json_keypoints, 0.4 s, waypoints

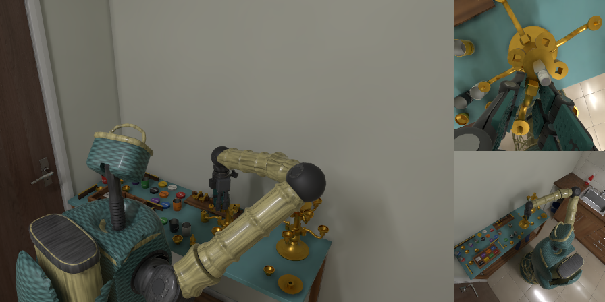R 537 -5 232, 1 0 -100, -47 -88 0, 21. Camera -463 -869 1174, 68 57 -46, 66 -75 4
{"arm": {"points": [535.9, -4.8, 351.9, 546.2, 13.5, 232.0, 526.9, -22.8, 231.8]}}

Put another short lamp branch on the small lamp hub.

{"arm": {"points": [534.8, -3.6, 356.6, 547.5, 17.0, 236.6, 525.2, -25.7, 236.6]}}
